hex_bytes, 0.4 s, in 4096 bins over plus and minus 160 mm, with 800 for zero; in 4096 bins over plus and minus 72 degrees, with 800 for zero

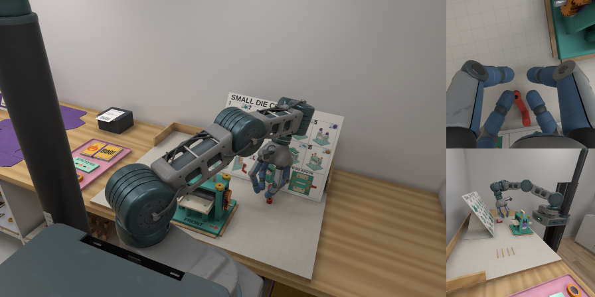R 163 620 772, -20 95 -26, -23 21 95, 32, tips 0 -26 158, 25 0 157, 0 25 157, -26 0 157. Base. Camera 711, 2 52 85, 100 -5 0

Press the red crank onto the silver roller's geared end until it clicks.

6C38CC81D73F6955D8CD4800800800800800800800800800800800800800800800
